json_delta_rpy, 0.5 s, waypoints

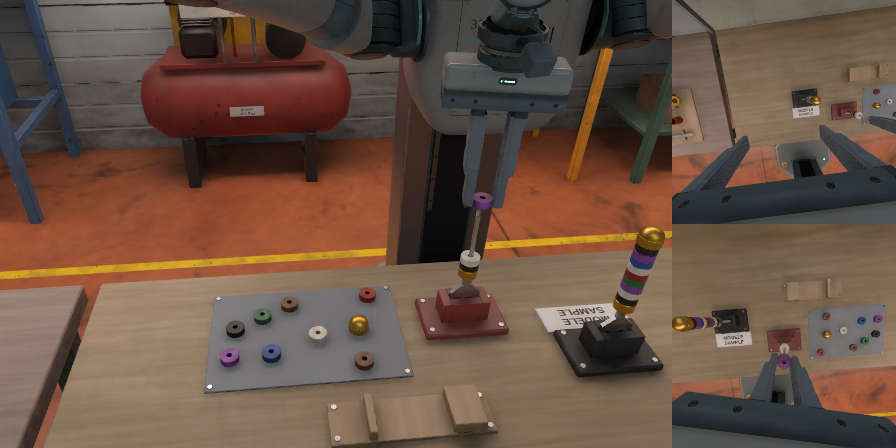R 490 -164 969, 0 0 -100, -25 -97 0, 24. L 533 112 1103, 0 0 -100, 0 -100 0, 128. Camera 1049 -417 1333, -81 10 -57, 13 99 0

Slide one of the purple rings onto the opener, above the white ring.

{"right": {"position": {"x": -0.4, "y": -0.1, "z": -7.8}, "rotation": {"roll": 0.1, "pitch": 0.0, "yaw": 0.0}, "grip": 0.16}, "left": {"position": {"x": 0.0, "y": -0.3, "z": 0.0}}}
